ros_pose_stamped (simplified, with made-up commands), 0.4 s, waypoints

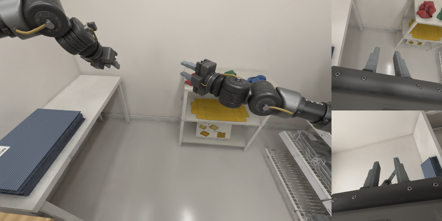R 648 -20 454, 73 68 -2, -2 -1 -100, 32. L 685 282 439, 70 -7 -71, -12 -99 -2, 32. Base. Head 5 42. Camera 138 7 696, 74 7 -67, 9 -100 0
right_pose: {position: {x: 0.6482, y: -0.0203, z: 0.4538}, orientation: {x: -0.655, y: 0.284, z: -0.278, w: 0.643}}
right_gripper: {position: 0.0319}
left_pose: {position: {x: 0.6846, y: 0.2821, z: 0.4393}, orientation: {x: 0.923, y: -0.059, z: 0.380, w: 0.015}}
left_gripper: {position: 0.0320}
base: {forward: 0.0000, left: 0.0000, turn_left: 0.000}
head: {pan: 0.088, tilt: 0.735}

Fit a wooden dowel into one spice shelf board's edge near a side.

right_pose: {position: {x: 0.6446, y: -0.0201, z: 0.4557}, orientation: {x: -0.654, y: 0.283, z: -0.279, w: 0.643}}
left_pose: {position: {x: 0.6811, y: 0.2823, z: 0.4413}, orientation: {x: 0.922, y: -0.059, z: 0.382, w: 0.015}}
base: {forward: 0.0044, left: 0.0000, turn_left: 0.026}
head: {pan: 0.086, tilt: 0.735}
